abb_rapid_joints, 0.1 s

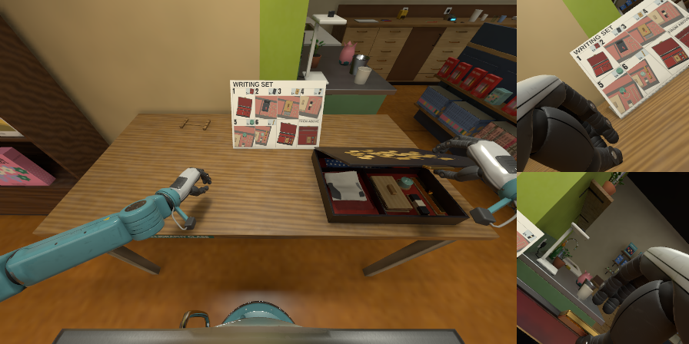R joints -24 47 41 128 46 -34 14, 457 -462 1055, 68 -2 -73, 73 -3 68, 38, tips 15 19 125, 21 72 126, 4 72 125. L joints 32 56 -57 125 -11 -46 79, 491 174 906, 46 -25 -85, -85 13 -50, 4, tips 15 -37 124, 21 -57 126, 4 -56 125. Torso joints 311. Base. Head 0 49. Camera 145 0 1364, 66 0 -75, 0 -100 0
T_ROB_R: MoveAbsJ [-23.7,46.7,40.9,128.4,46.0,-33.5,14.2], vmax, fine, tool0;
T_ROB_R: g_MoveTo 37.5;
T_ROB_R: Set_thumb [14.8,19.5,124.8];
T_ROB_R: Set_index [21.1,71.9,125.6];
T_ROB_R: Set_middle [4.3,72.1,125.5];
T_ROB_L: MoveAbsJ [31.6,56.3,-57.0,125.5,-11.0,-45.6,79.3], vmax, fine, tool0;
T_ROB_L: g_MoveTo 4.3;
T_ROB_L: Set_thumb [14.9,-37.1,124.2];
T_ROB_L: Set_index [21.2,-56.7,125.5];
T_ROB_L: Set_middle [3.8,-56.1,125.3];
Set_torso [311.3];
Set_base [0.0,0.0,0.0];
Set_head [0.0,48.6];

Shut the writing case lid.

T_ROB_R: MoveAbsJ [-28.0,42.8,40.7,128.5,46.2,-28.1,10.6], vmax, fine, tool0;
T_ROB_R: g_MoveTo 34.2;
T_ROB_R: Set_thumb [14.6,22.6,124.2];
T_ROB_R: Set_index [21.0,72.1,125.7];
T_ROB_R: Set_middle [4.3,72.3,125.6];
T_ROB_L: g_MoveTo 4.1;
T_ROB_L: Set_thumb [14.7,-37.2,124.2];
T_ROB_L: Set_index [21.3,-56.4,125.1];
T_ROB_L: Set_middle [3.8,-56.7,125.2];
